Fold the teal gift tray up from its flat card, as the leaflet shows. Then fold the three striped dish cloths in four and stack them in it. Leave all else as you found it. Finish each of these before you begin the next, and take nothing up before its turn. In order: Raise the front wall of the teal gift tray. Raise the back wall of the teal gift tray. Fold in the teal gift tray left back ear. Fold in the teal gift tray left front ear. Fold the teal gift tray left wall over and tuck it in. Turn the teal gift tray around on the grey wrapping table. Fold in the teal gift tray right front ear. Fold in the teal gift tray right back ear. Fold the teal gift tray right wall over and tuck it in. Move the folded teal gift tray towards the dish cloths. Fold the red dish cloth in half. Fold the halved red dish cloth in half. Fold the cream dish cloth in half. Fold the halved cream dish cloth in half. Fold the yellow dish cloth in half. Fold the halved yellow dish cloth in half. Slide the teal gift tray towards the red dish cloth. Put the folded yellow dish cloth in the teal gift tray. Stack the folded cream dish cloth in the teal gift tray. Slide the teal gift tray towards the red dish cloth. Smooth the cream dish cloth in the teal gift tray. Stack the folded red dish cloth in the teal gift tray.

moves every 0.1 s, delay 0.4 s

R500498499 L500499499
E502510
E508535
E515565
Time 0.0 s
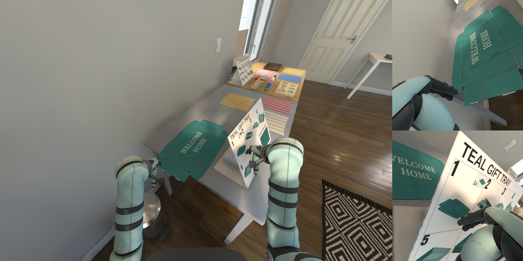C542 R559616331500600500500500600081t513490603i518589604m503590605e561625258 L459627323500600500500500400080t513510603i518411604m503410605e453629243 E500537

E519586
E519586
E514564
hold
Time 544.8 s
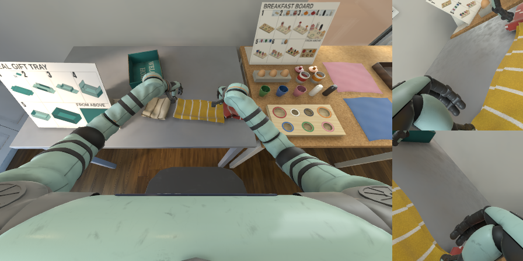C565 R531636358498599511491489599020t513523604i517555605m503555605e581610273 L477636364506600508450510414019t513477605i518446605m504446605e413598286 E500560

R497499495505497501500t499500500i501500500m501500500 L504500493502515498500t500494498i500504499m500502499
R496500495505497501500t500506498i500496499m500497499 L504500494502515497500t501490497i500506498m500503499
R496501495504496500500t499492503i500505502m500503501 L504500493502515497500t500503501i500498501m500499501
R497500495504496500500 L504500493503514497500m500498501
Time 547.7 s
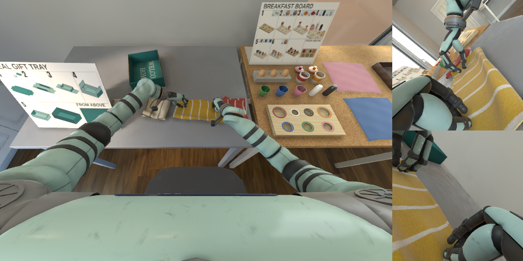C565 R525647352492595530476469592006t513530604i518548606m503549605e585613263 L483647356530595504406531487005t513469605i518452605m504452605e419597289 E500560

R499500483500499500500 L499501479500498499500
R499500483500498500500 L499501479t501504501
R499500484500498500500t499497501 L499500479500499500500
R499500484500498500500 L499500479500498500500t502505501
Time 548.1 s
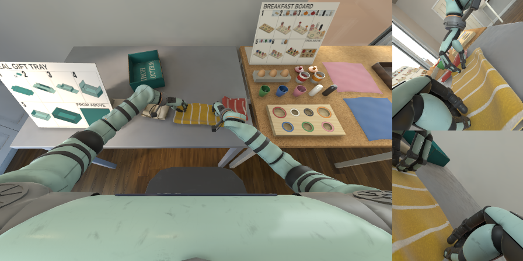C565 R525647346491595530473469591005t513531604i518548606m503549605e587615259 L482648348530595505406531485004t512468604i518452605m504452605e412600284 E500560

R499500485500498500500 L499501480499498500500t502505501
R498501490500497500500t500496501 L499501482499496500500t502505502
R497500496500495500500t500495501 L498501484500494500500
R496500499500493500500t501494502 L497501484500493500500t502506502
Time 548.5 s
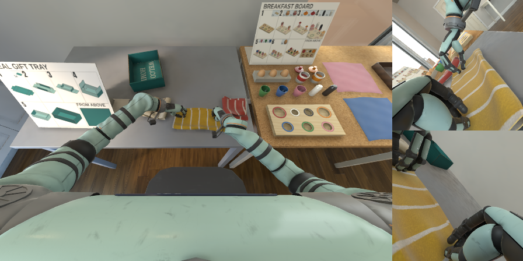C565 R524647338490595530471469590004t512532604i518548606m503549605e589616252 L482648338530595507407531481004t512468604i518452605m504452605e405602275 E500560

R496500500500493500500t501494502 L497501484499493500500
R496501500500494500500t502494502 L497501484500493499500t502507502
R495501500500494500500 L497501485500493499500t502507502
R494500500499493500500t503494501 L497501486500493500500t502508502
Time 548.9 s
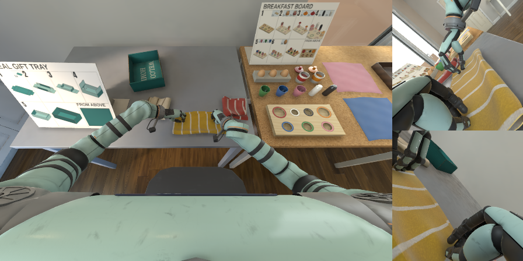C565 R523648336488595529466469589004t511532604i518548606m503549605e591615252 L481648333529595509408531475003t512468604i518452605m504452605e402603270 E500560

R493500502499493500500 L498501486500493500500
R493501503500493500500t504494501 L498501486499493500500
R493501502500493500500 L498501486499492500500t503508502
R494501502500493500500t503496501 L498501486500492500500t502508502
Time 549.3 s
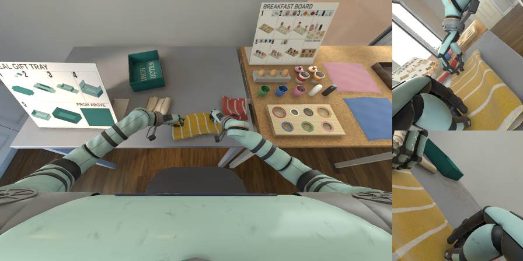C565 R521647336486595528457469585005t511531604i518548606m503549605e594613255 L479648327529595512412531465004t512468604i518452605m504452605e398604263 E500560

R494500502500493500500 L499501487500493500500t502509502
R492500503500493501500t502497501 L499501488500493500500
R491500504500493501500 L499502489500492500500
R491500504500493500500t502498501 L499502490500492500500
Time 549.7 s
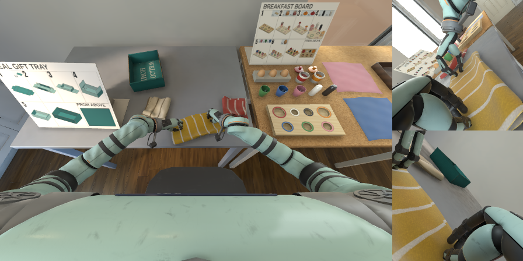C565 R518647337483595526447469579007t513529605i518548606m503549605e596609262 L478647321527595515417531454005t513469604i518452605m504452605e397607252 E500560

R491500504500493500500t501499501 L499501490500492500500
R491500504500493500500 L500501489500492500500
R491500504500493500500t500499500 L499501490500492500500
R491500504500493500500t500499500 L499501490500493500500
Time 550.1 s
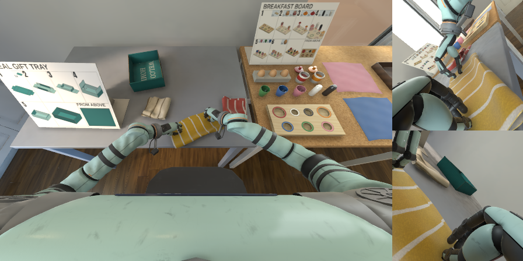C565 R515647338480595524440469574008t514528605i518548606m503549605e597606267 L478647317526595518422531446005t513470605i518452605m504452605e399610245 E500560

R491499504500493500500t500499500 L499501490500493500500
R491499503500494500500t500499500 L500501491500493501500t501507501
R491499502500494500500 L500501492500493501500
R491500501500494500500t499500500 L500501493500493500500
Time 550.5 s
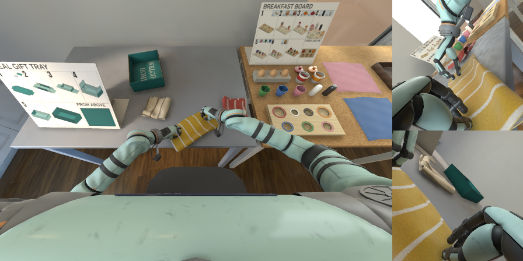C565 R511647339478595522433469567007t514529605i518548606m503549605e597603273 L477647313523595521429531437006t513470605i518452605m504452605e403614235 E500560

R492500501500495500500 L500501493500494500500
R491499501500495500500 L500501493500494500500t500506501
R491499501500494501500 L501501493500494500500
R491500502500494501500 L501501493500494500500t500505501
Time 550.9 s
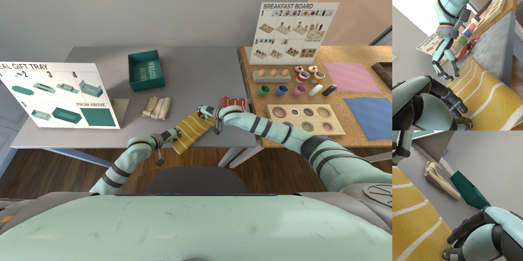C565 R507647340476595520427469561007t513529605i518548606m503549605e596599280 L477647310521595523436531430007t513471605i518452605m504452605e409616226 E500560

R491500502500495500500 L500501493500494500500
R491499501500495500500t501499500 L500501493500494500500
R492499501500495500500 L500501493500494500500
R495499500 Lt501505501
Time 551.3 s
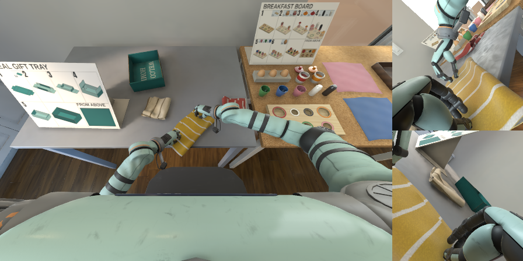C565 R503647341474595517421469553006t512530604i518548606m503549605e594594287 L478647307519595525443531424007t513471604i518452605m504452605e416618218 E500560

R498499499500499500500 Lt501505502
Rt500499501
hold
L500498499t501508501i500497500m500496500
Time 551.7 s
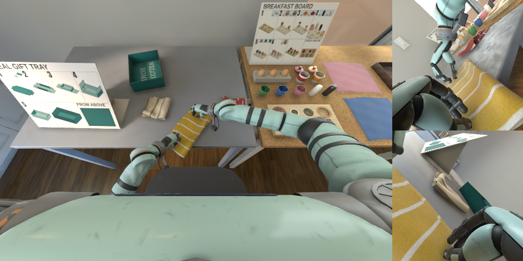C565 R500647342473595515418469548006t513530604i518548606m503549605e592590291 L478647305517595526449531420006t512471604i518452605m504452605e421618212 E500560

L500497497502500499500t501515501i500491500m500491500
L500496494503500498500t501522499i500486500m500486500
L499494492504500498500t501527498i500483500m500483500
L499493493504500498500t501525497
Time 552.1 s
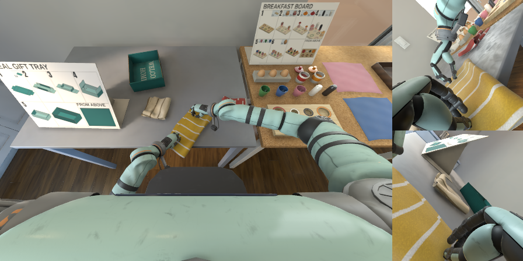C565 R500647342473595515418469548006t512530605i518548606m503549605e591590291 L477647305517595526449531420006t512470605i518452605m504452605e422618212 E500560

L500493493504500497500t500509498
Rt500498500 L500493493504500497500t499495500
L499495494505500497500t500490501
L498498494505500497500t499492501
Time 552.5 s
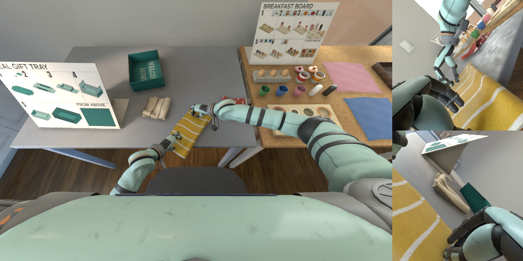C565 R499647342473595515418469548005t513531605i518548606m503549605e591590291 L477645302519593531450536421045t514493605i518436605m503436605e421617209 E500560

L498499493505500497500
L498498493505500497500
L498498494506500496500
L498499493506500496500
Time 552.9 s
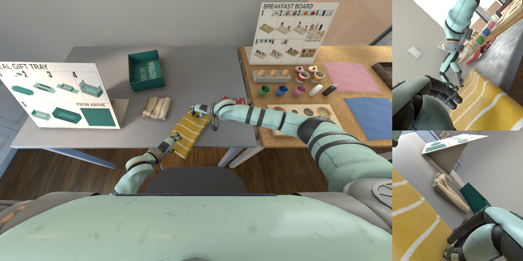C565 R499647342473595515418469548006t513530604i518548606m503549605e591590291 L477643300524590538452544424048t513492604i518432605m503431605e418614203 E500560

L497499493505500497500
L497498494505500497500
L498498494506500496500
Rt500498500 L498500493505500497500
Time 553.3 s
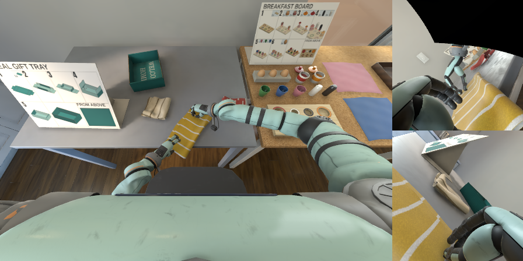C565 R500647342473595515418469548006t513530604i518548606m503549605e591590291 L477643298528585544455552428046t513490604i518432605m503431605e416612201 E500560

L499504495503500498500
L500509498
Rt500498501 L500511500
L500511500
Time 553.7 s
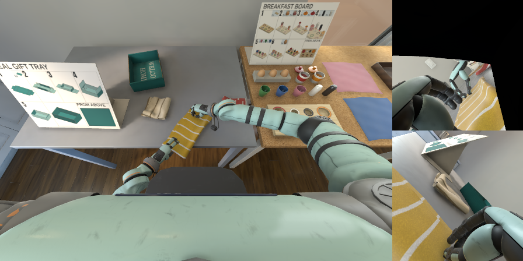C565 R500647342473595515418469548006t513530604i518548606m503549605e591590291 L475643295532580551458561433046t513490604i518432605m503431605e413608197 E500560

L500511500
L500511499
L501506499
Rt500497501
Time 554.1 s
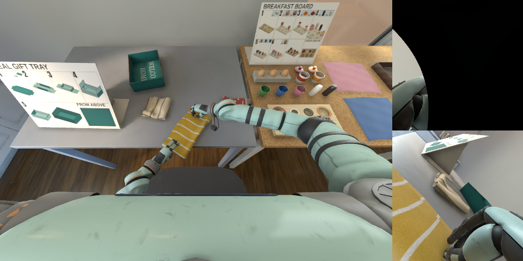C565 R500647342473595515418469548006t513530604i518548606m503549605e591590291 L475647295533579552458562433046t513490604i518432605m503431605e412608198 E500560

hold
hold
L502498503
L504496506
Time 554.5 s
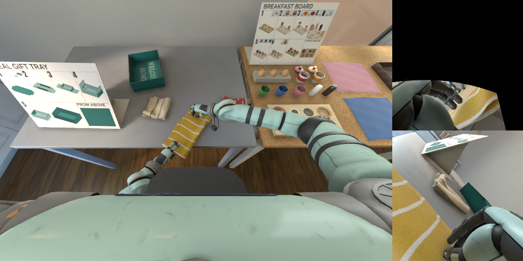C565 R500647342473595515418469548006t513530605i518548606m503549605e591590291 L476651295533579552458562433046t513490604i518432605m503431605e413609199 E500560

L505496507
Rt500497500 L505496507
L504496507
L504496507t500498500i500503500m500503500
Lt500496500m500501500
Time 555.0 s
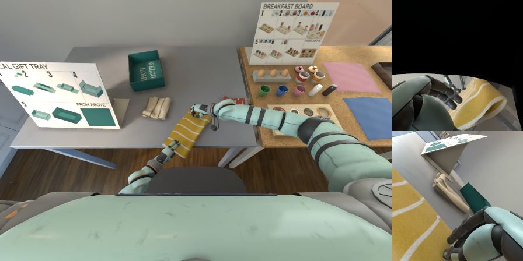C565 R500647342473595515418469548006t513530605i518548606m503549605e591590291 L476650297533579552458562433046t513490604i518432605m503431605e414610200 E500560

L500497499t501487498i500508499m500504499
L499497497t500496500i500503500m500504500
L499498497t500496500i500503500m500503500
L499499497t500487498i500509499m500506499
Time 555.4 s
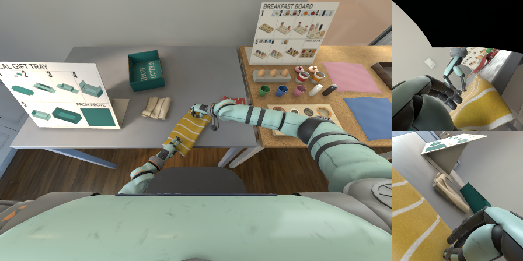C565 R500647342473595515418469548006t513530604i518548606m503549605e591590291 L479649300533579552458562433044t513490604i518433605m503433605e416612203 E500560

Lt502474492i499518496m500510498
L499498498t503470489i499521494m500512497
L499498497t503477490i499517494m500511497
Rt499498501 L499498497i500513495m500509498
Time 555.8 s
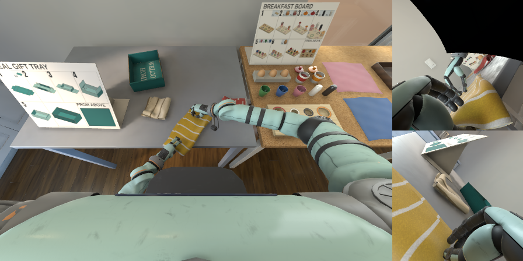C565 R500647342473595515418469548006t513530604i518548606m503549605e591590291 L478649300533579552458562433034t513483604i518437605m504436605e415612202 E500560

L499498497t502485493i500515495m500506499
L499498497t502484492i500517494m500506499
L498499497t502483491i500518493m500507498
L498499497t502482490i500519492m501508497
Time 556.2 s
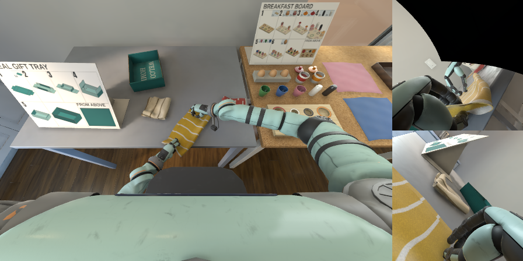C565 R499647342473595515418469548006t513530604i518548606m503549605e591590291 L478649299533579552458562433000t514462599i516450603m503449602e415611201 E500560

Lt502481490i499519492m501509497
L499498497t501480490
Rt497498501 Lt501479489i498520491
L499499498i496520491m500510496
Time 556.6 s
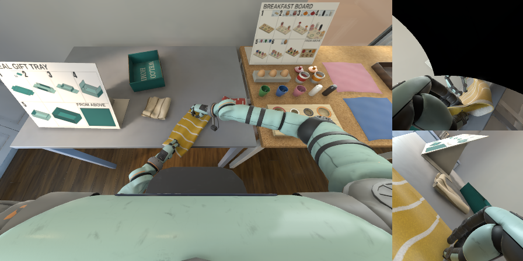C565 R499647342473595515418469548006t514530605i518548606m503549605e591590291 L477648298533579552458562433000t515463600i519451604m503450603e414611201 E500560

L499499498t501478488
Rt496497500 Li499521490
Li498521490m500511495
Lt502477487i498522490
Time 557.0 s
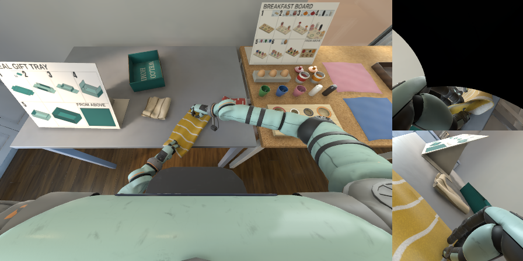C565 R499647342473595515418469548006t514530605i518548606m503549605e591590291 L477648297533579552458562433000t516463601i519451605m504451604e414611200 E500560

Rt496497500
hold
Lt503476487i500523489
Lm502511495
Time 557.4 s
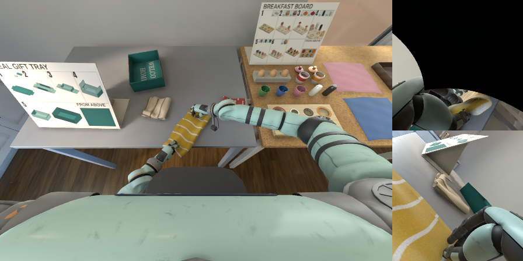C565 R499647342473595515418469548006t513530605i518548606m503549605e591590291 L477648297533579552458562433000t514463602i517451605m503452605e414610200 E500560

R501494500 L500496500
R502489500 L501492502t503475486
R502486500t501500500 L502490502
R503486499t502501500 L502489503
R513486498t503502500 L503488505498500501500
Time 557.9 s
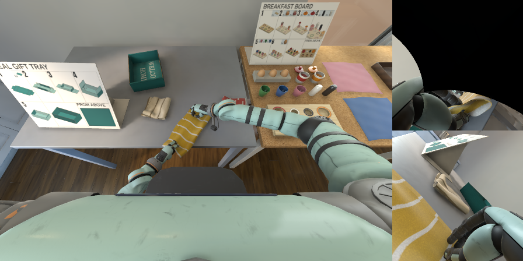C565 R500646342473595515418469548007t511529605i518548606m503549605e592590291 L477648297533579552458562433000t514463602i517451605m504453605e414610200 E500560

R523486498 L505487507497500502500
R527486498501499500500 L507486508497500503500
R528487499 L507486508496500503500
R528487499 L506486509496500502500
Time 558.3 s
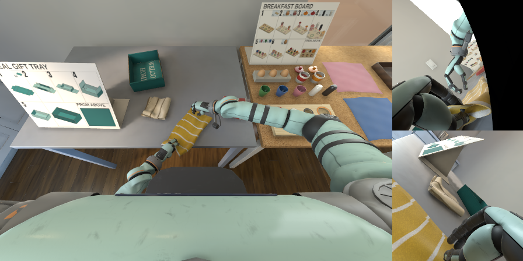C565 R503641342473595515418469548007t512529605i518548606m503549605e596586291 L478643299532580551458560432000t514463602i517451606m504453605e415611201 E500560

R528487498 L505486509497500502500
R528486498 L505486508497500503500
R528487498 L506486508496500503500
R526489499 L505489507497499502500
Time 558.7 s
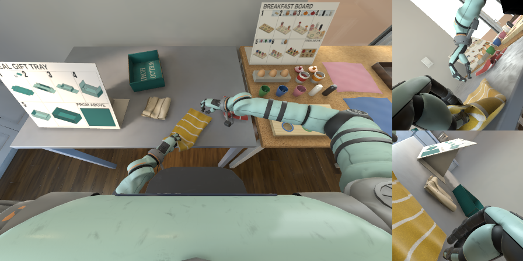C565 R513636342473595516418469547006t513530605i518548606m503549605e603580290 L480639303529583547456555429000t514463602i516451606m504453605e418614203 E500560

R525491499 L504492506498499501500
R524491498 L504493506498500501500
R524491498 L503494506498500501500
R525491499 L503494506498500501500
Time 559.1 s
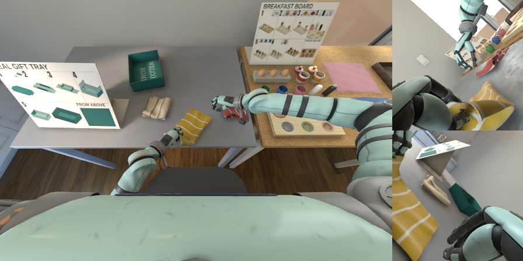C565 R526631341473595516418469547006t513530605i518548606m503549605e612568288 L483633307526587542454550427000t514463602i516451606m504453605e423617209 E500560

R524491500 L503494505
R514494499 L502496502499500500500
hold
R500499498
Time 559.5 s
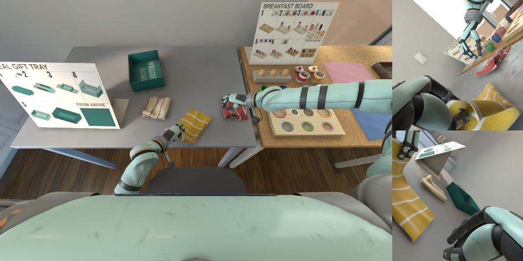C565 R539627341473595517418468548006t513530605i518548606m503549605e614545291 L484631310524589539453546425000t514463602i516452606m504453605e427620214 E500560

hold
hold
hold
R498499499 L499499500
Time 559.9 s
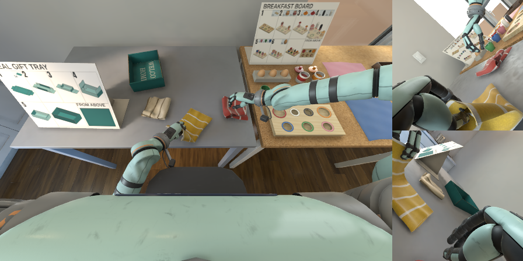C565 R543626341473595516418468548006t513530605i518548606m503549605e613539292 L485630311524589538453545424000t514463602i516452606m504453605e428620215 E500560

hold
L499499499
R499498499
L499499499
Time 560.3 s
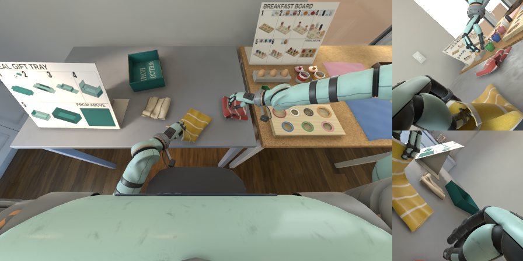C565 R543626341473595516418469547006t513530605i518548606m503549605e613539292 L485630311524589538453545424000t514463602i516452606m504453605e428620215 E500560

hold
hold
L505496508497500502500e505504517
L511492516494500504500e508508535
L513490519494500504500e508507541
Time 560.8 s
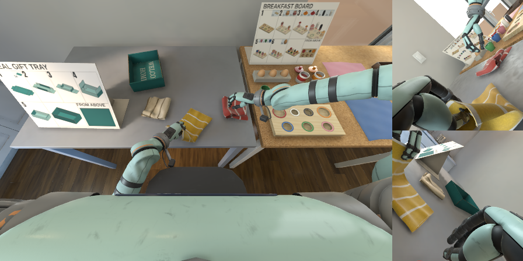C565 R543626341473595516418469547006t513530605i518548606m504549605e613539292 L485630311524589538453545424000t514463602i516452606m504453605e428620215 E500560

L512491519494500504500e507505542
L512495519493500504500e507502542
L512499518492499505500e507499542
L512500518492499505500e506496541
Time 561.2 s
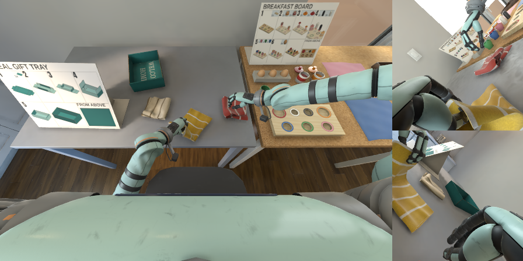C565 R543626341473595516418469547006t513530605i518548606m503549605e613540292 L489628316520593532451538422000t514463602i516452605m504453605e430623227 E500560

L512501518493499505500e506494540
L512504517493500504500e504493537
L511508516492500504500e503492535
L510510516492499505500e503490534
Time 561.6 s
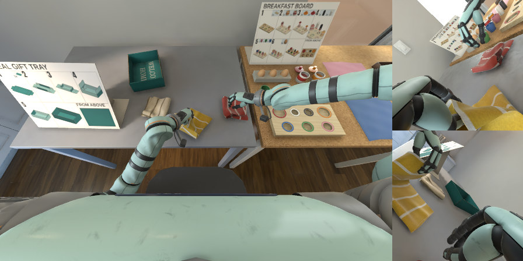C565 R543626341473595516418469547006t513530605i518548606m503549605e613540292 L494628325513597521449525417000t514463602i516452605m504453605e433622246 E500560

L510510516493499504500e502488533
L509510513494500504500e500487530
L507510510494500503500e499487526
L506509509494500503500e499487525
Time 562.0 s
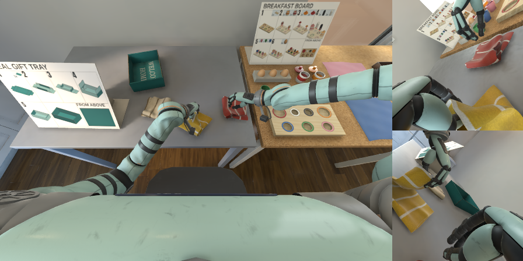C565 R543626341473595516418469547006t513530605i518548606m503549605e613539292 L499631331506599511449513415000t514463602i516452605m504453605e435620258 E500560

L505509509494500503500e499486524
L505510508494500503500e499486523
L504510507495500503500e500487520
L502505504e500492512
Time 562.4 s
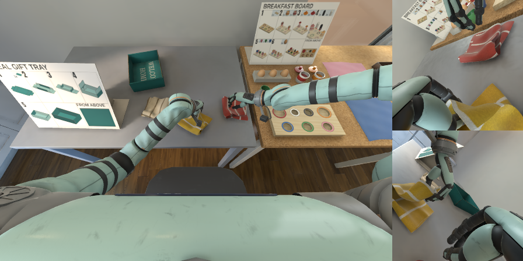C565 R543626341473595516418469547006t513530605i518548606m503549605e613540291 L503637337500600501449501414000t514463602i516452605m504454605e435615271 E500560

hold
hold
hold
L499499499
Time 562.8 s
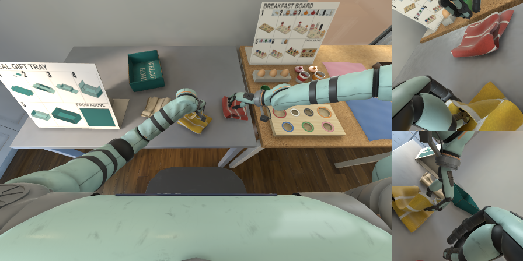C565 R543626341473595516418469547006t513530605i518548606m503549605e613539291 L505642340495600493449491414000t514464602i516452605m504454605e435609280 E500560

hold
hold
hold
hold
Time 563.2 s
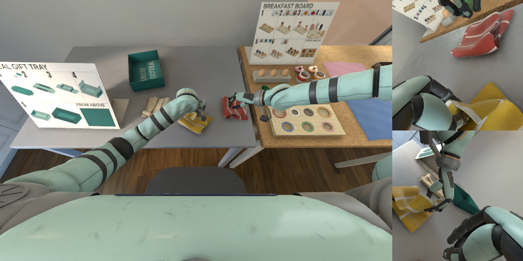C565 R543626341473595516418469547006t513530605i518548606m503549605e613539291 L505642340495600493449492414000t514464602i516452605m504454605e435608281 E500560

hold
L500499500494500503500e504491512
L500500501488500506500e507482523
R499499499 L500500502487500507500e509478526
L501499502487500508500e511478524
L501498502487500508500
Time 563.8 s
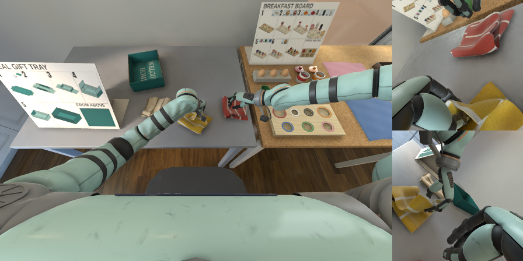C565 R543626341473595516418469547006t513530605i518548606m503549605e613539292 L505642340493599489449487415000t514464602i516452605m504454605e436607283 E500560

L500499502487500507500
L500499501487500507500
L501499501487500507500t503474485
L501499501488500507500
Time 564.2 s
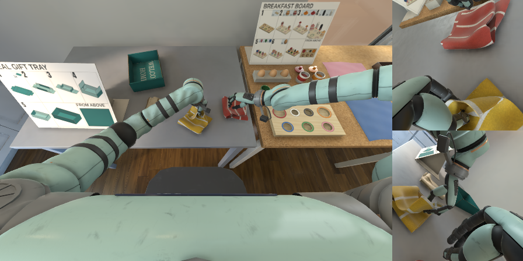C565 R543626341473595516418469547006t513530605i518548606m503549605e613540291 L505643341483595472452467419000t514464603i516452605m504454605e439599291 E500560

L500500501489500507500
L499499500493500504500
L499498499
hold
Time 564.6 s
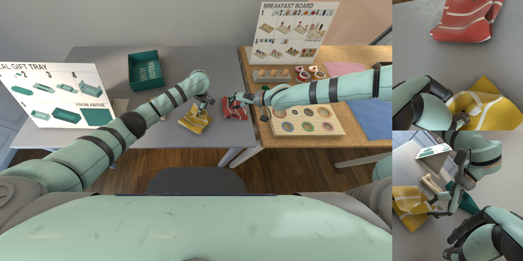C565 R543626341473595516418469547006t513530605i518548606m503549605e613540291 L505643341472583452457444429000t514464603i516452605m504454605e451591298 E500560

hold
hold
hold
L500498498
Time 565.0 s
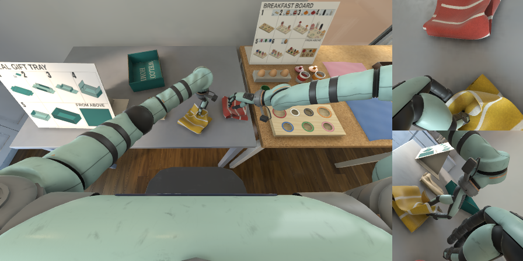C565 R542626341473595516418469547006t513530605i518548606m503549605e613540291 L505643341469579446459438433000t514464603i516452605m504454605e455588299 E500560

hold
hold
hold
hold
hold
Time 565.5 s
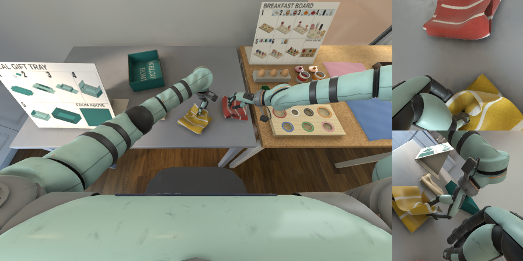C565 R542626341473595516418469547006t513530605i518548606m503549605e613540291 L505643341469579447459438433000t514464603i516452605m504454605e455588299 E500560

L499497499501500500500t502478488i500519491m500507496
Lt500496497i501504497m499495499
L498497499501500500500t499519502i501485500m499485500
L498497498502500500500t498527502i500479500m499481500
L498497498502500499500t498529502i500478500m500481501
L498497499502500499500t499516501i500489500
